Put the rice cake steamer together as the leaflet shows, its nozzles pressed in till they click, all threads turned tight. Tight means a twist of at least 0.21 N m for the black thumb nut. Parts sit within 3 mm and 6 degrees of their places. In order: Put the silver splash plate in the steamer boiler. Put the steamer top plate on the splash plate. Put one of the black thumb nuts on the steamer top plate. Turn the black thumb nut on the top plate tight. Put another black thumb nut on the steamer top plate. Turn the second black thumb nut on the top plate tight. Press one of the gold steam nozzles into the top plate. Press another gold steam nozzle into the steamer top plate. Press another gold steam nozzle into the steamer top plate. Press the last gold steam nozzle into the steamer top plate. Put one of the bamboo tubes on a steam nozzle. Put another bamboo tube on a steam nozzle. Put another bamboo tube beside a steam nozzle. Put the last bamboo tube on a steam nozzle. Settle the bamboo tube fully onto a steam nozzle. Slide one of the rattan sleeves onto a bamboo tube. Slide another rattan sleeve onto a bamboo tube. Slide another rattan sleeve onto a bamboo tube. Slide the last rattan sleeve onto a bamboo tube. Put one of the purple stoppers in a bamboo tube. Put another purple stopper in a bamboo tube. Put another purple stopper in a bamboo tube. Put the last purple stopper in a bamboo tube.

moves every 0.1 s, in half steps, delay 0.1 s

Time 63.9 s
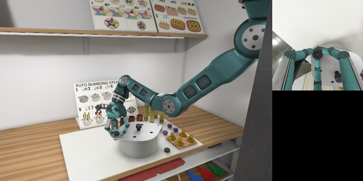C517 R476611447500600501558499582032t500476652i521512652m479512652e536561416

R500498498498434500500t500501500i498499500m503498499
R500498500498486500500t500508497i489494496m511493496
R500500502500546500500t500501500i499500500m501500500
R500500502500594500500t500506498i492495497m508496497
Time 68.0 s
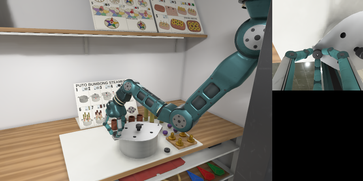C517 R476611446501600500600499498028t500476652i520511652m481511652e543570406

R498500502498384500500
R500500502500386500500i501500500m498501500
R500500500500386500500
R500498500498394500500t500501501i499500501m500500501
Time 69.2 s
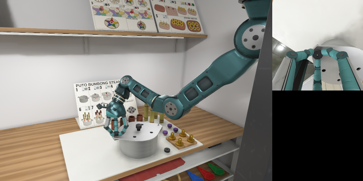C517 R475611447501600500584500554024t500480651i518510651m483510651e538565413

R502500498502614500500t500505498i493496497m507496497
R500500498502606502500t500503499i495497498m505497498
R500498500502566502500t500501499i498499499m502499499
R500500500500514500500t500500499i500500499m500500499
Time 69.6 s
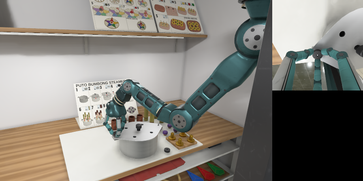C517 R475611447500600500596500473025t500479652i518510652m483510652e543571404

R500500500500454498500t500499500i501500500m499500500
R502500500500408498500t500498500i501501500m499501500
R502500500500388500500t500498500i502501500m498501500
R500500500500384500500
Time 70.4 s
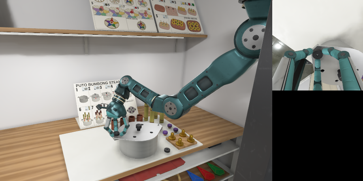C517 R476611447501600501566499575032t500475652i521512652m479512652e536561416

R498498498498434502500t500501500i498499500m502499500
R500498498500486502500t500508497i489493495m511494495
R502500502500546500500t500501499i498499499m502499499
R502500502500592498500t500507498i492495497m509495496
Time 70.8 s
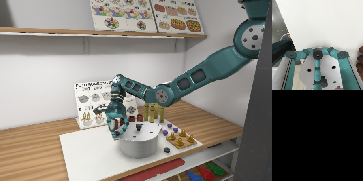C517 R475611446500600500523500597028t500477652i519511652m481511652e530553420

R502498500500612500500t500510496i487492494m514492493
R500500498500616500500t500514494i484491491m517490491
R500500498500616500500t500512495i486492492m515492492
R500500498502616500500t500510496i488493494m512493494
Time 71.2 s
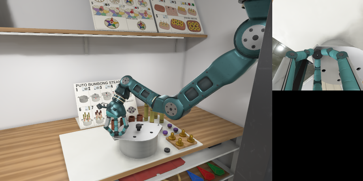C517 R475611447501600500584499554024t500479651i517510651m483510651e538565413

R500498498502614500500t500508497i489494495m511494495
R500498498502606502500i490494495m510494495
R500498500502568502500t500507497i491494496m509495496
Ri492495496m508495496
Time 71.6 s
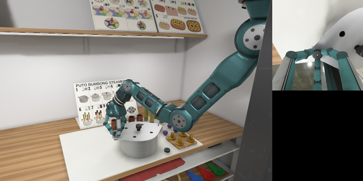C517 R475611447500600499596500473024t500479651i518510651m483510651e543571404

Rt500506497i493495496m508495496
Rt500506498i493495497m507495497
Rt500504499i495497498m505497498
Rt500501499i498499499m502499499
R500500500500490500500t500499500i501500500m499500500
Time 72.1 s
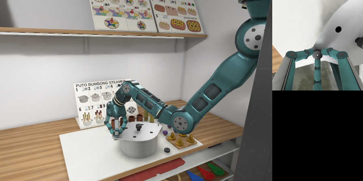C517 R475611447500600500593500463025t500479651i518510651m482510652e543572403

R500500500500450498500
R502500500500408498500t500498500i501501500m498501500
R500500500500390500500
R500500502498386502500
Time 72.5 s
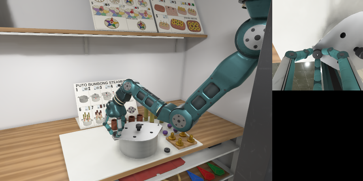C517 R475611447501600500600499498028t500477652i520511652m481511652e543570406

R500500502498384500500
R500500502500384500500
R498500500500386500500
R498498500498394500500t500500501i499500501m501500501
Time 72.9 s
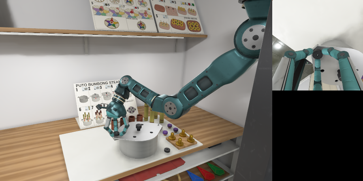C517 R476611447501600501566499575030t500476651i520512652m480512652e536561416

R498498500498434500500t500502500i496498499m504498499
R500498500498486500500t500510497i486492494m514492494
R502500500500546500500t500518492i478487487m522487487
R502500500502592500500t500514494i481489489m519489489
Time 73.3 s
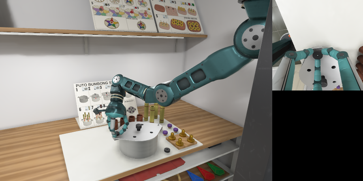C517 R475611447500600500523500597026t500478651i518511652m482511652e529553421

R502498500502612500500t500510495i486492492m515491492
R502498500500616502500t500507497i489493494m512493494
R502498498500616502500t500506497i490495495m510494495
R502498498500616500500t500505498i492495496m509495496
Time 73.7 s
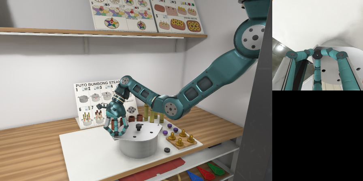C517 R475611447501600500584499554024t500479651i517510651m483510651e539565413

R500500498502616500500t500505498m508496496
R500498498502608500500t500504498i494496497m506497497
R500498500502566502500t500501499i498499499m502499499
R500498500502514500500t500499500i501500500m499500500
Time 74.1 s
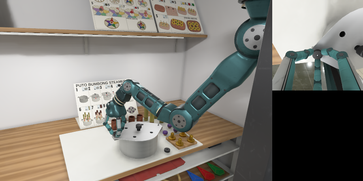C517 R475611447500600499596499473025t500479651i518510651m483510651e543571404

R500498500502456498500
R502500500502410500500t500498500i501501500m499501500
R502500500500388500500
R500500500500384500500
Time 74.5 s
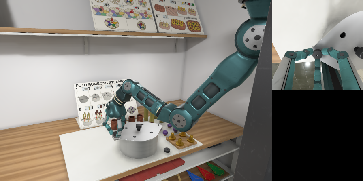C517 R475611447501600500600499498028t500476651i519511652m481511652e543570406

R498498502500384500500
R498500502498386500500
R498500502498386500500t500501500
R500498502498394500500t500500502i499500501m500500501
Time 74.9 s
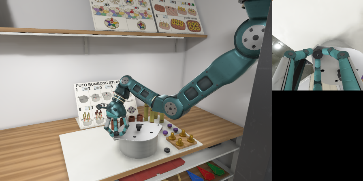C517 R475611447501600501566499575030t500476651i520512652m481511652e536561416

R500498500498434500500t500499501i499499500m501499500
R498498498500486500500t500506498i490494496m510494496
R500500500500546500500t500502500i499500500m500500501
R502500500500592500500t500505499i495497498m505497498
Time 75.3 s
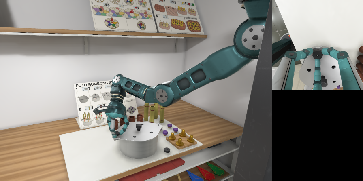C517 R475611447500600500523500597028t500477652i519511652m481511652e529553420

R502500498500612500500t500507498i490494496m511494495
R500500498500616500500i490494495
R500500498502616500500t500505498i493496497m507496497
R500500498502616500500t500503499i495497498m504498498
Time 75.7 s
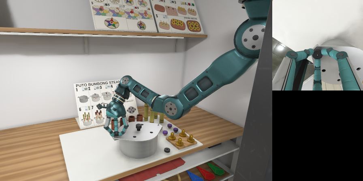C517 R475611447501600499584499554024t500479652i518510652m483510652e538564413

R500500498502616502500t500501499i497498499m503499499
R500498500502608502500i498499499m501499499
R500498500502568502500t500501499i499499499
R498500500502524500500i498499499
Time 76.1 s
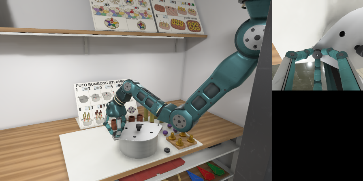C517 R475611447500600499596500473026t500478652i518510652m482510652e543571404

Rt500503499i496497498m504498498
R500498500i495497498m505498498
Rm504498498
Rt500501500i499499500m501499500
R500500500500490500500t500499500i501501500m499500500
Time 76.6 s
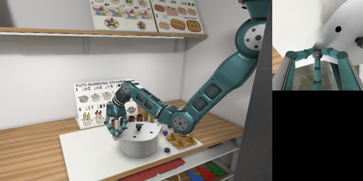C517 R475611447500600500593500463026t500478652i518511652m482510652e543572403

R500500500500450500500t500498500i502501500m498501500
R502500500500408500500t500497500i502501500m498501500
R502500502500390500500m498501500
R500500502500386500500
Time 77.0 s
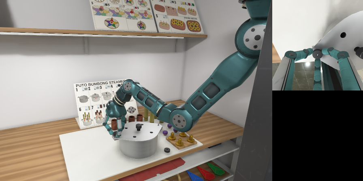C517 R475611446501600500600499498030t500476652i520512652m481511652e543570406

R498500502500384500500i502501500m498501500
R500500502498384500500t500499500
R500498500498386500500m498501500
R500498500498394500500t500501501i498499501m501499501
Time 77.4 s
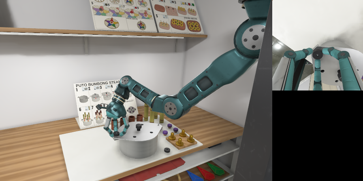C517 R475611447501600501566499575033t500475652i522513652m479512652e536561416

R498498500498434500500t500501500i497498500m502499500
R498498500500486500500t500508497i489494495m510494496
R500500500500546500500t500501500i499499500m501500500
R502500500500592500500t500506498i492495497m508495497
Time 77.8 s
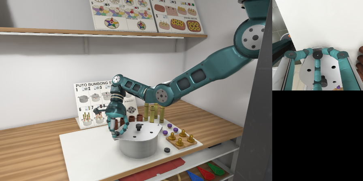C517 R475611447500600500523500597028t500476652i519511652m481511652e529553420

R502500500500612500500t500511496i485491493m515491493
R502500498500616500500t500514494i482490490m518490490
R500500498502616500500t500511495i486492492m514492493
R500500498502616500500t500509497i488493494m511494495
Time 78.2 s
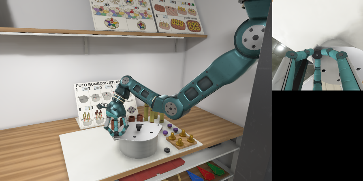C517 R475611447501600500584499554024t500479651i517510651m483510651e538565413

R500498498502616502500t500507497i490494495m509495496
R500498498502606502500t500505498i493496497m506496497
R500500500502566500500t500502499i498498499m502499499
R500500500502514500500t500500499i501500500m500500499
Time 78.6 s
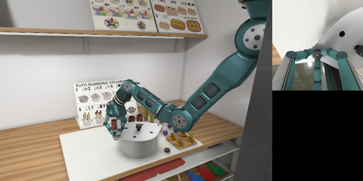C517 R475611447500600499596500473024t500478651i517510651m483510651e543571404

R500500498502454500500t500499500m499500500
R500500500500408498500t500498500i501501500m499501500
R500500502500388500500
R500500502500384502500
